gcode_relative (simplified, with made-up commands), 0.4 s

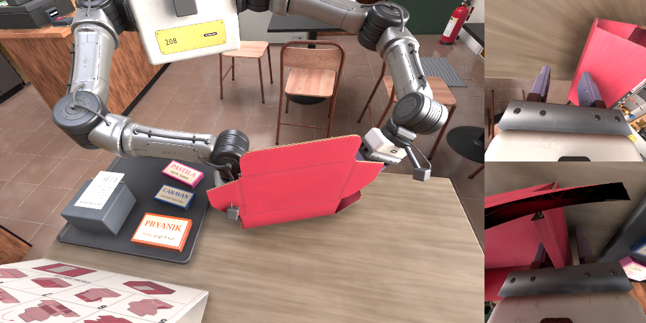R 536 20 894, 0 0 -100, -9 -100 0, 35. L 566 336 939, -5 -49 -87, -8 -87 49, 48. Camera 917 -17 1434, -68 10 -72, 23 97 -8

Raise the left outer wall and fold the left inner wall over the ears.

T2 G91 G1 X-4.7 Y-47.2 Z0.9 A-13.9 B1.3 C-0.2 S62.7
